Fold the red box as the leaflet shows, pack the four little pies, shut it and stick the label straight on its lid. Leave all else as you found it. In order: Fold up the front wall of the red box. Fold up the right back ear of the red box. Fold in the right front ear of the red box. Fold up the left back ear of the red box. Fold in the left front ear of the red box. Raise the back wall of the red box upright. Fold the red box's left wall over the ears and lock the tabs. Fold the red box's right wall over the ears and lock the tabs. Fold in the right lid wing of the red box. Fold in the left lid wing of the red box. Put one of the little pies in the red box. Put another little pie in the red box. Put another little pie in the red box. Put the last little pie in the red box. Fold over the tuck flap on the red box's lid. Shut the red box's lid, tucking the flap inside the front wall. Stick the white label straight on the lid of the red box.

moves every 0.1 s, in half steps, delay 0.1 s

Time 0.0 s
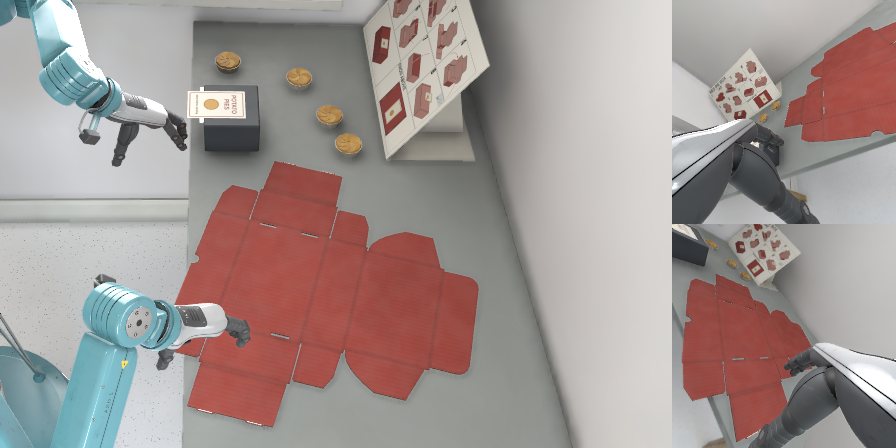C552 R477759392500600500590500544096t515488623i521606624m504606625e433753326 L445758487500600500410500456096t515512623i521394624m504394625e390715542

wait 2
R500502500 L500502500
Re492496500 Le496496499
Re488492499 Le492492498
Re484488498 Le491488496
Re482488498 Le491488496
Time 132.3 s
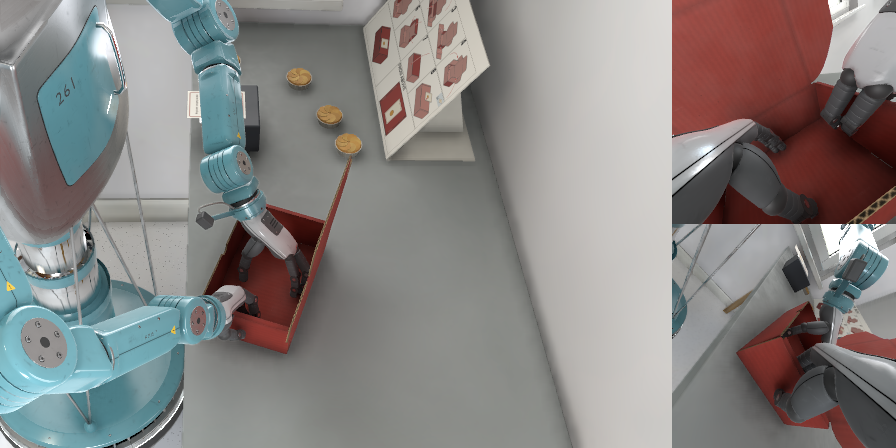C552 R491783412536593490528499596009t517547619i521571626m504571626e435692350 L501788442494596472405503531081t521499625i521405626m508400623e467722532

R499496477t501508497i499478494m500486496
R499498479
R498498477i499479493
R498498475
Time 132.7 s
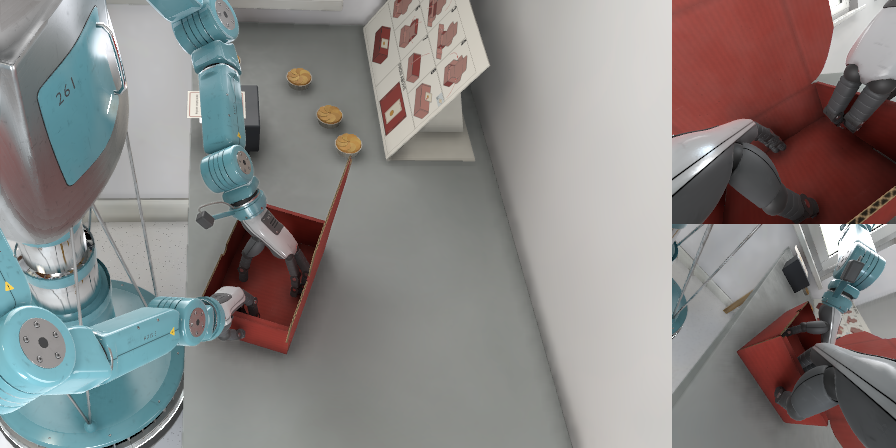C552 R491783412536593490528499596005t517550618i521570626m504570626e435691350 L501788442494596472405503531081t522499625i521405626m508400623e467722532

R498498475498502501500
Ri500478493
hold
hold
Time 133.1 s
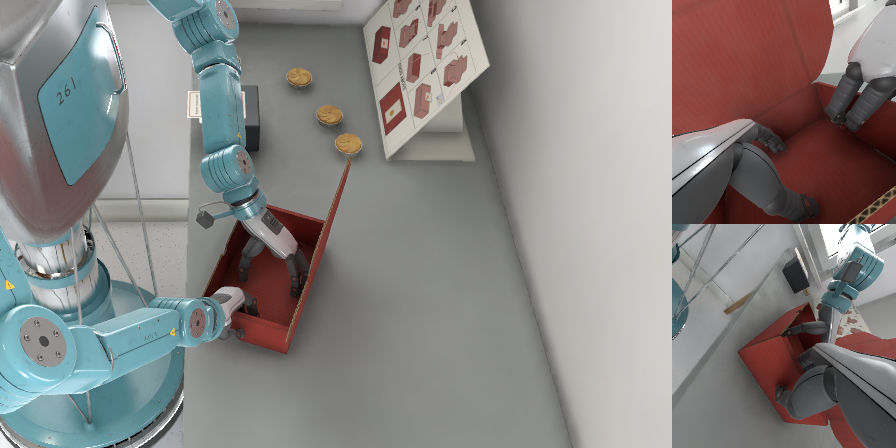C552 R491783411536593490528499596005t517551618i521571626m504571627e435690350 L501788442494596472405503531081t522499625i521405626m508400623e467722532

R499502485494502490500t500502499i499479494m500487495 L494538517
R499506494493502480500t500501499i499481494 L492536515
R499508498492502475500t500500499i499482495m500489496 L493536513
R501512502492502475500i499485496m501491497 L493536511
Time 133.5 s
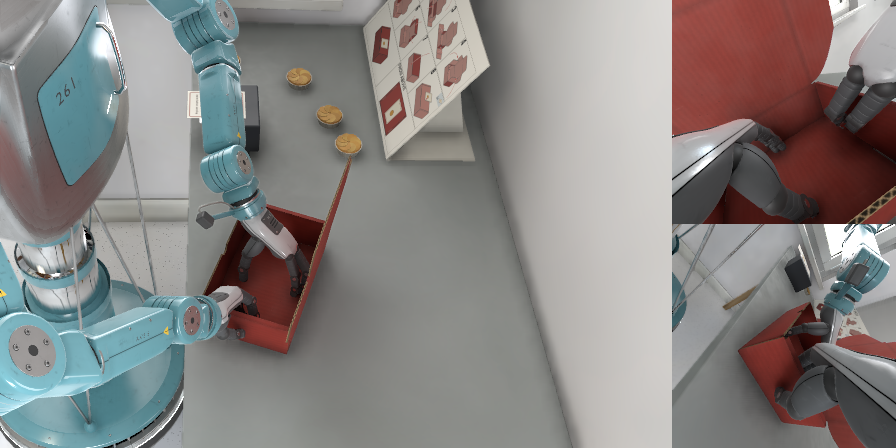C552 R491783412544589488528499596005t517549619i521568626m504569626e428698350 L501788442494596473405503530081t521499625i521405626m508400623e467722532

R503512505492502475500i499488497m501493498 L491534510
R502514507492500475500t501506498i500491498m500496499 L491534510
R503518505492500482500t501509497i500492498 L491534510
R503522503
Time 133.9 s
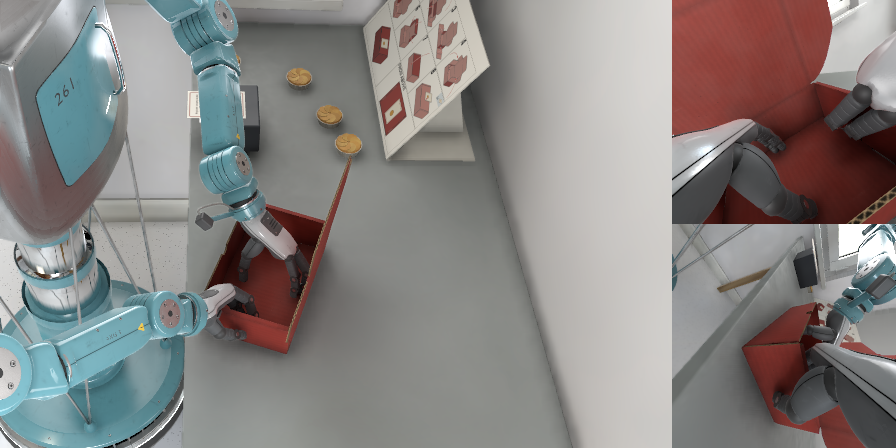C552 R492784414558579483528500596005t516543621i521563625m504564625e418708352 L501788442494596473405502530081t520499625i521405626m507400623e467722531

R503524503497500495500t502511496m500497500
R503522503499500496500t503512496
R501524504499500496500t504513495
R501528502497500495500t502509497i499491497m500496498
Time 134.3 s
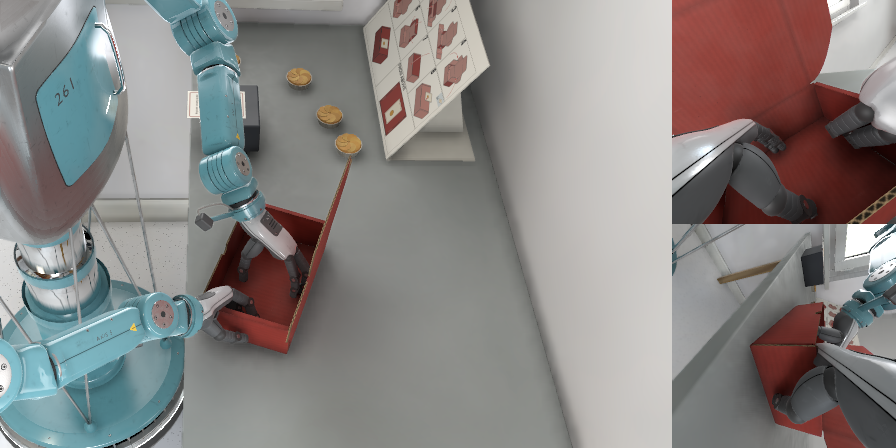C552 R492786414561577482528499596005t515542622i521561625m504562625e416711354 L501788442494596473405502530081t519498625i521405626m507399623e467722531

R500528502
hold
hold
hold
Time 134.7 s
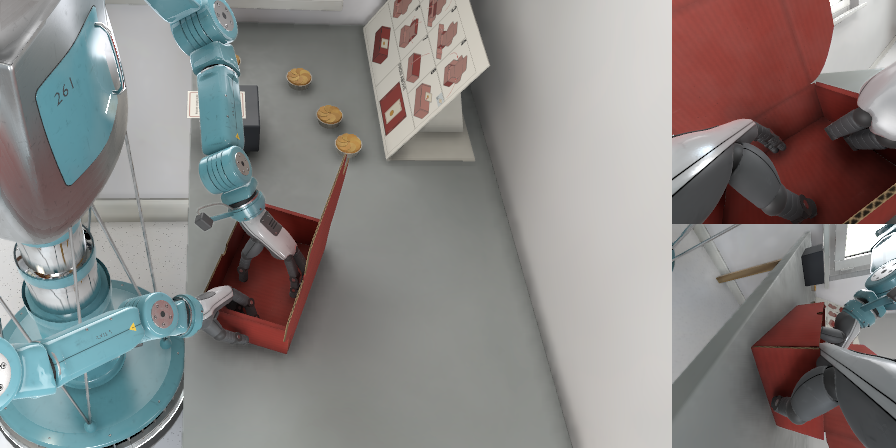C552 R492787415561577482529500596005t514539623i520559624m504560624e416711355 L501788442494596473405503530081t520498625i521405626m507399623e466722531

R500520498t502509497i500495499
R500516498t501503499i500498500m500499500
R500514498t500499500i500501500m500501500
R502510499t500499500i500501500m500502500
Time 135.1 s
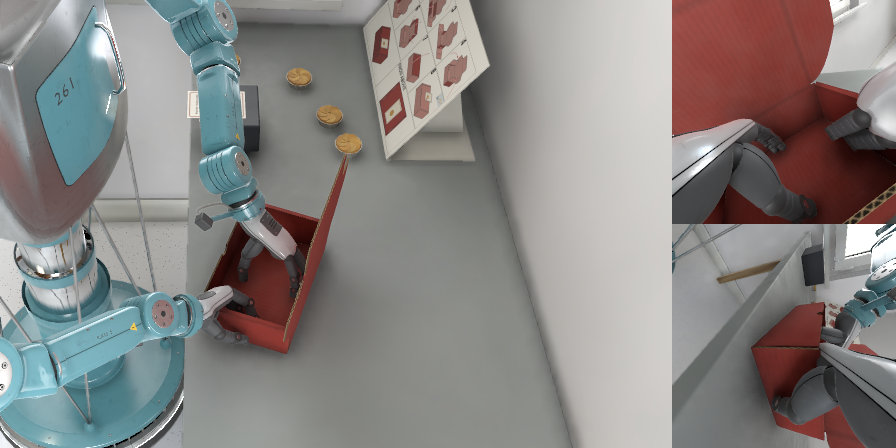C552 R492787415561577482529500596006t513538623i520559624m504560624e416711355 L501788442494596473405503530081t519498625i521405626m507399623e466722531

R502506499t500499500i500502500m500503500
R499498498t500498500i500503500m500503500
R489462495t500492500i500506500m500506500
R481426493501502496500t501485501i500513501m500512501
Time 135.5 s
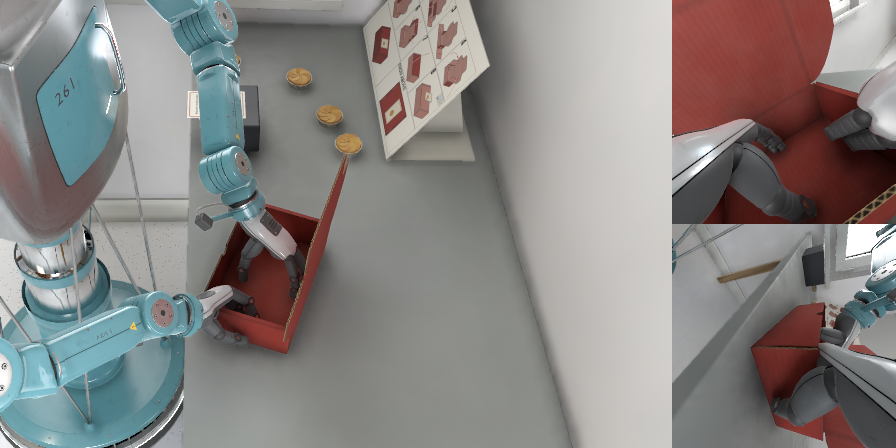C552 R491786414562577482528500596012t513536623i520562624m504563624e415710353 L501788442494596473405503530081t519498625i521405626m507399623e466722532

R481424493512508503500t501480501i501518501m500516501
R483446494522516510500t501485501
R488460489530520512500t501491500i501506500
R487466486532522514500t501496500i500501500
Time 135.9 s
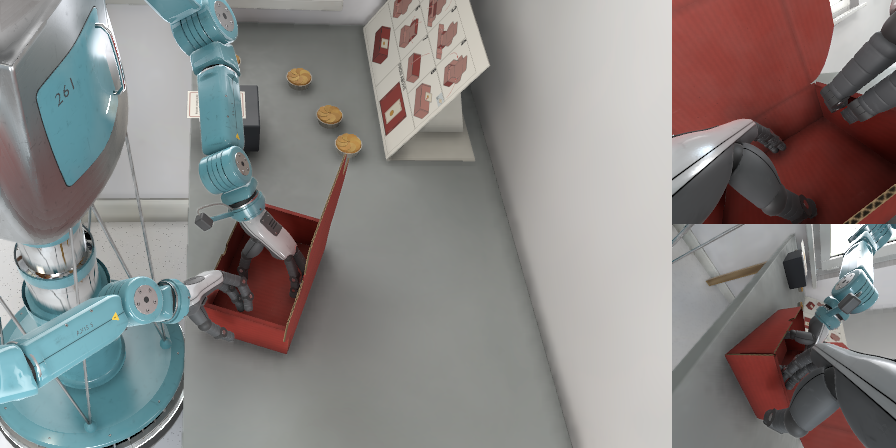C552 R487772413558580485536492593048t514516624i521580625m504579625e410703347 L501788442494596473405503530081t519498625i521405626m507399623e466722532

R488470481530522513500
R490476475530522513500
R492482467530522513500
R493488463530522513500
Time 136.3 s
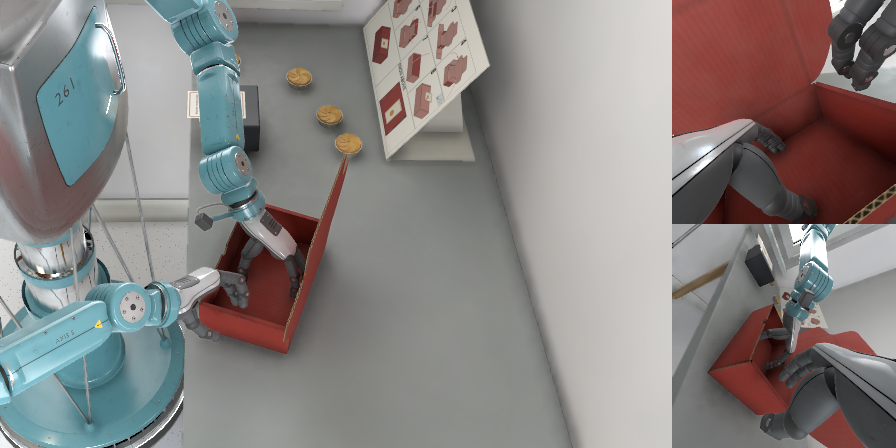C552 R484766409548588495552476582051t515514624i521580625m504580625e403699343 L501788442494596473405503530081t519498625i521405626m507399623e466722532

R493492461530520513500
R496496460530520513500
R498500458530522513500
R500502459530522513500
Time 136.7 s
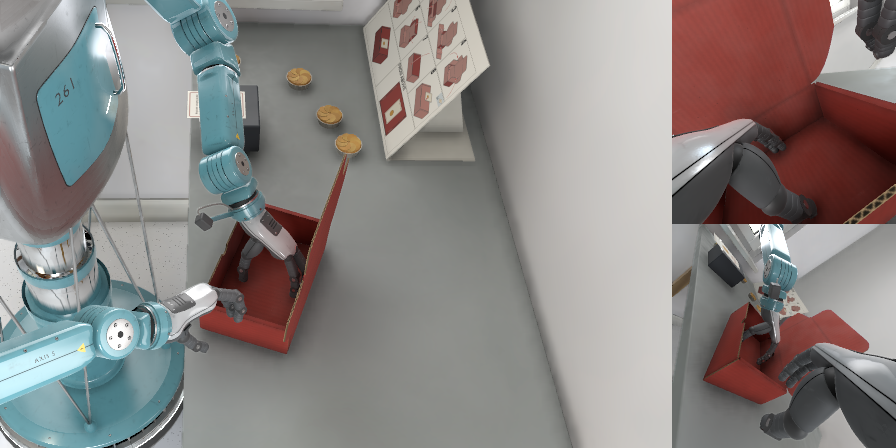C552 R482764401540591508566466567051t515514624i521580625m504580625e397695341 L501788442494596473405503530081t519498625i521405626m507399623e466722532

R506502460530522513500
R513500462530522512500
R519502466530522513500
R523502466530522513500
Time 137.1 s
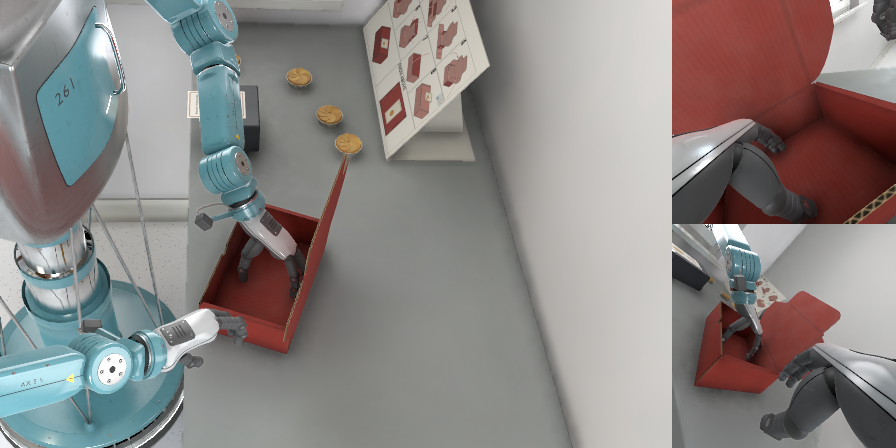C552 R482764395534592521577460550051t515514624i521580625m504580625e395694340 L501788442494596473405503530081t519498625i521405626m507399623e466722532

R528502470530522513500
R531502475530520513500
R536500478530520513500
R538500480528522513500
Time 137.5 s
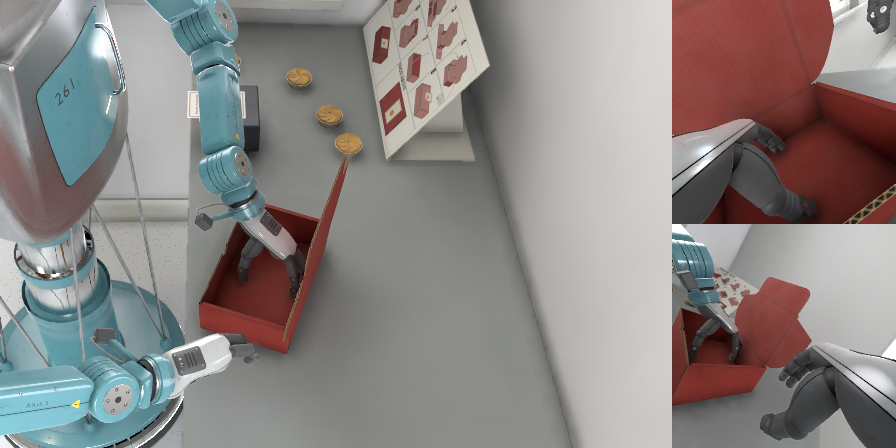C552 R488764389529588538588460525051t515514624i521580625m504580625e400693339 L501788442494596473405503530081t519498625i521405626m507399623e466722532

R539500483528522513500
R541500485530522513500
R543500486530522513500
R544500490530522513500
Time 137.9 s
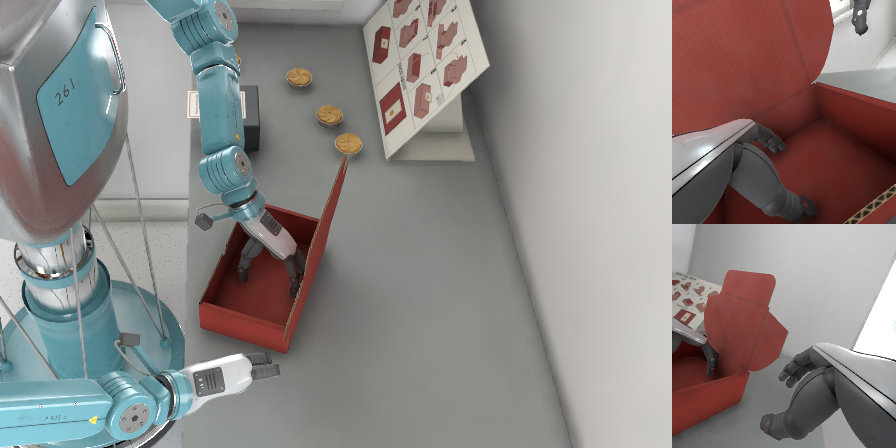C552 R495763386528582550593464506051t515514624i521580625m504580625e404693340 L501788442494596473405503530081t519498625i521405626m507399624e466722532

R544500490530520513500
R543500492530520513500
R546500491530522513500
R545498495530522513500
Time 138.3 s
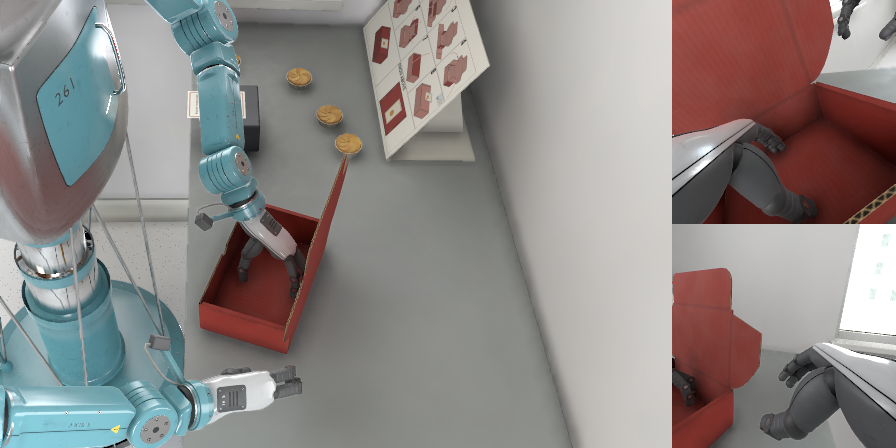C552 R504763385530571564595476482051t515514624i521580625m504580625e412695342 L501788442494596473405503530081t519498625i521405626m507399624e466722532

R545498495528522513500
R547500495528522513500
R548500499530522513500
R547500510528520513500
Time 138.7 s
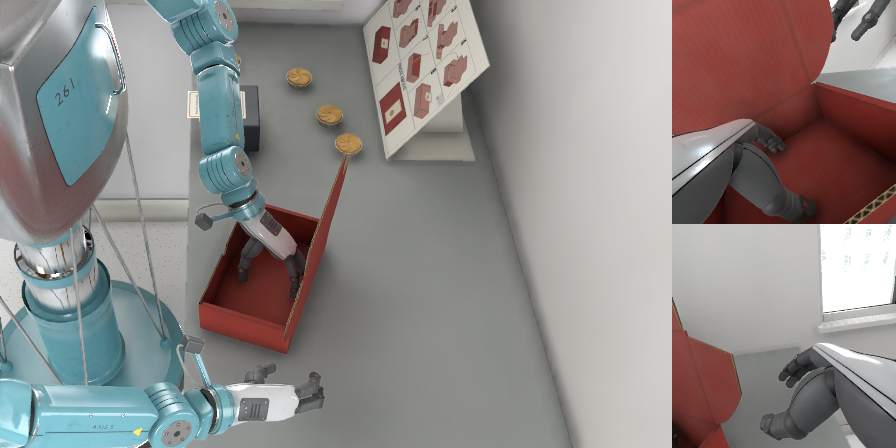C552 R513762384534560573593491463051t515514624i521580625m504580625e418696345 L501788442494596473405503530081t519498625i521405626m507399623e466722532

R541504543518514509500
R532508572
R517510556
R507504520
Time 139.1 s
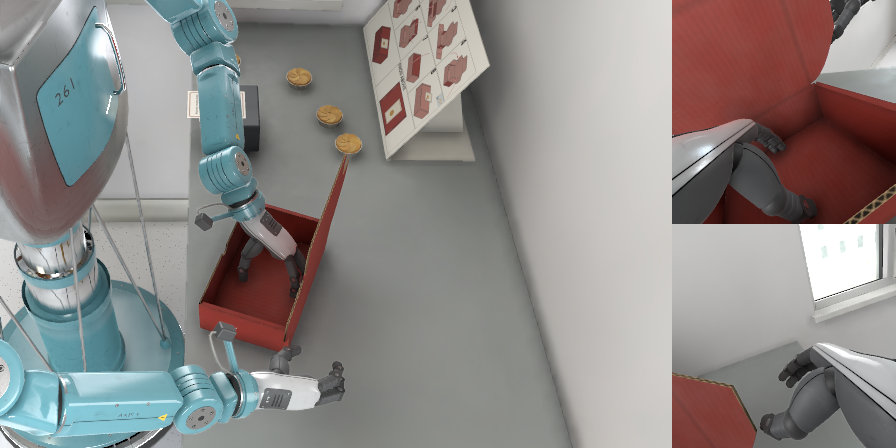C552 R520762392537553576590500456052t515514624i521580625m504580625e421702349 L501788442494596473405503530081t519498625i521405626m507399624e466722532

R502502500
hold
hold
R485502502
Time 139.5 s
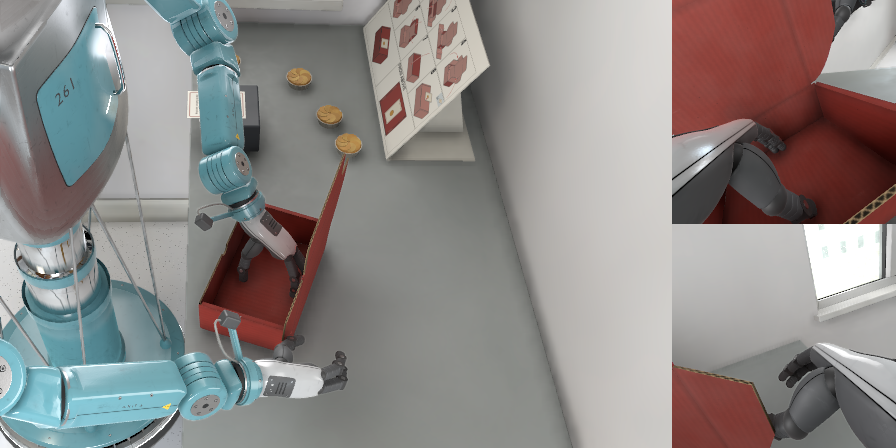C552 R521762395538553576590500456051t515514624i521580625m504580625e420705351 L501788442494596473405503530081t519498625i521405626m507399624e466722532

R467502508t500499501
R458502512
R455502516
R456502520
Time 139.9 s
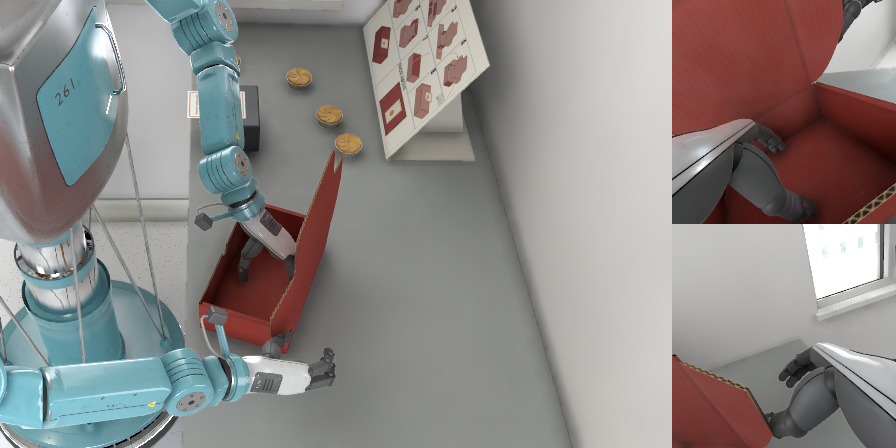C552 R514762397538553576590500456050t515515625i521580625m504580625e410709351 L501788442494596473405503530081t519498625i521405626m507399624e466722532

R460502527t500497500
R472502538t500495500
R482502547
R495502552t500492500
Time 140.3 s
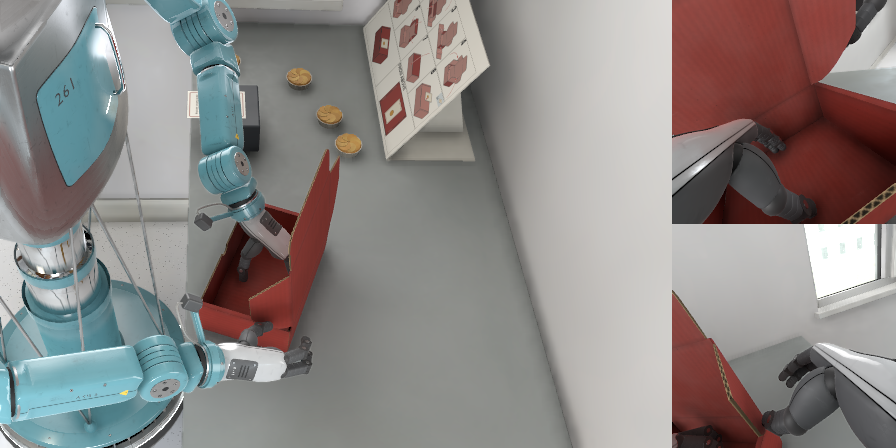C552 R507762403538553576590500455048t515517625i521580625m504580625e402716356 L501788442494596473405503530081t519498625i521405626m507399624e466722532

R508502551
R523502547t501493499
R535500542t501497499e530520528
R543502533t502498500e541512525
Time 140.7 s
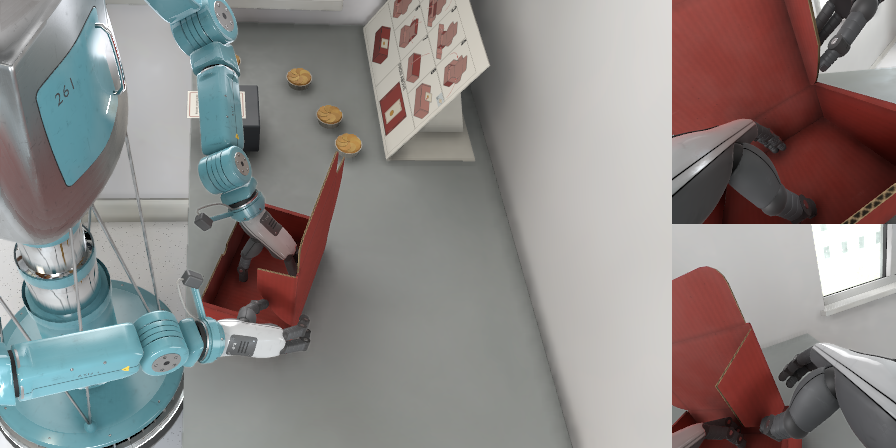C552 R509762412538553576590500456054t514511624i521580625m504580625e404721363 L501788442494596473405503530081t519498625i521405626m507399624e466722532

R550502525t502500500
R552502515
R550502508t502502500
R534502502t502503501
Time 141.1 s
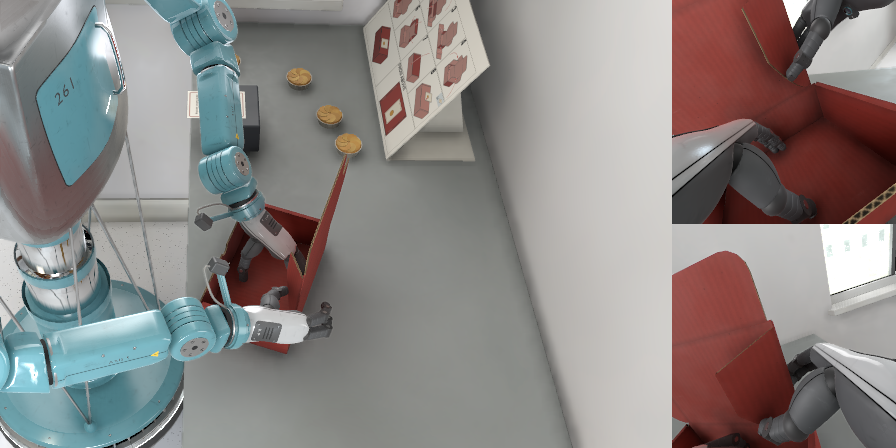C552 R518762417537553576590500456056t515509624i521580625m504580625e413722366 L501788442494596473405503530081t519498625i521405626m507399624e466722531

R509500498t502504501
R461500490t501505501
R425500477t501506500
R422500448
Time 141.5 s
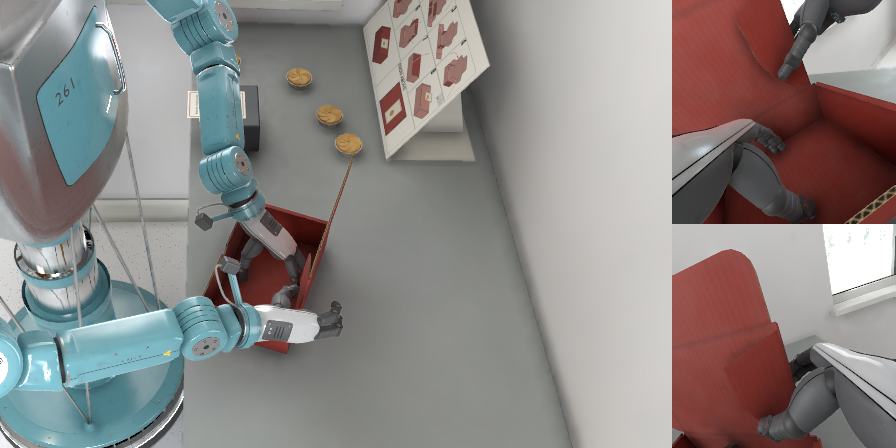C552 R515762416538553576590500456053t516512625i521580625m504580625e407722364 L501788442494596473405503530081t519499625i521405626m507399624e466722531

R436498425t500503500
R432496440t499500500
R423494471t499499500
R444494492
